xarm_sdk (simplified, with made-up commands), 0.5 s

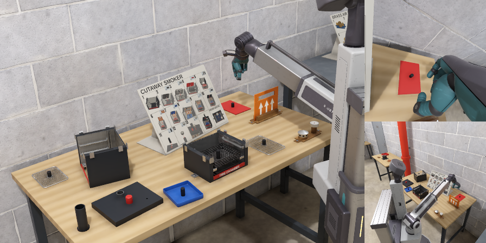R 677 414 186, -10 1 -100, 100 1 -10, 20, tips 17 21 105, 17 75 105, 6 36 86, -9 31 78, -18 32 70. Base. Camera -1453 802 959, 91 -5 -41, -8 -100 -6
arm.set_servo_cartesian([676.9, 413.8, 185.9, -174.5, -0.4, 90.3])
arm.set_gripper_position(178)
arm.move_thumb(16.5, 21.0, 105.0)
arm.move_index(16.6, 74.9, 105.0)
arm.move_middle(6.0, 36.3, 86.3)
arm.move_ring(-9.1, 31.2, 78.3)
arm.move_little(-18.4, 31.7, 70.0)
base.move(0.0, 0.0, 0.0)

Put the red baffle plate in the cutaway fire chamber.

arm.set_servo_cartesian([751.8, 425.3, 83.5, -175.0, -0.4, 80.2])
arm.set_gripper_position(180)
arm.move_thumb(16.4, 21.1, 105.2)
arm.move_index(16.8, 74.7, 104.8)
arm.move_middle(5.9, 36.3, 86.5)
arm.move_ring(-8.4, 31.2, 77.5)
arm.move_little(-17.8, 31.9, 70.1)
